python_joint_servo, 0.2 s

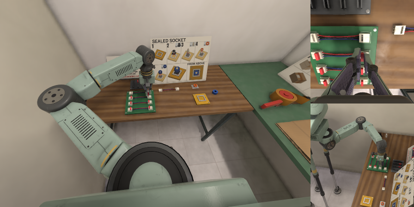R joints -54 95 84 109 84 94 125, 699 -5 836, 0 0 -100, 0 -100 0, 6. Torso joints 604. Base. Camera 230 -7 1326, 60 -6 -79, -9 -100 0
arm.servo_j([-0.943, 1.652, 1.474, 1.897, 1.462, 1.635, 2.179])
arm.gripper.move(0.006)
torso.move(0.604)
base.move(0.000, 0.000, 0.000)

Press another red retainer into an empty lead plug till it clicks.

arm.servo_j([-0.954, 1.647, 1.480, 1.919, 1.467, 1.629, 2.169])
arm.gripper.move(0.000)
